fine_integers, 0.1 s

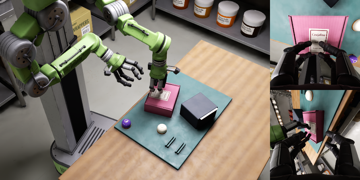R 333 -14 988, 79 7 -61, -61 -6 -79, 59, tips 18 -38 147, 18 37 147, -18 38 147, -18 -38 147. L 443 5 957, 3 0 -100, 8 -100 0, 19, tips 18 18 147, 18 -17 146, -18 -18 146, -18 17 146. Base. Camera 737 -910 1972, -28 62 -73, 91 41 0
33265,-1396,98807,-17390,15896,-7777,5917,1837,-3768,14664,1842,3749,14672,-1842,3762,14682,-1842,-3755,14666,44263,549,95666,-31365,-1202,-459,1862,1845,1758,14656,1842,-1705,14602,-1842,-1759,14620,-1842,1746,14612,0,0,0

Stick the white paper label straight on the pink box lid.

33272,-1386,98799,-17390,15892,-7781,5917,1838,-3725,14638,1842,3780,14673,-1842,3711,14644,-1842,-3715,14644,44014,180,94480,-31382,-1190,-469,1935,1851,1761,14671,1842,-1770,14620,-1842,-1837,14638,-1842,1815,14628,-6,4,1
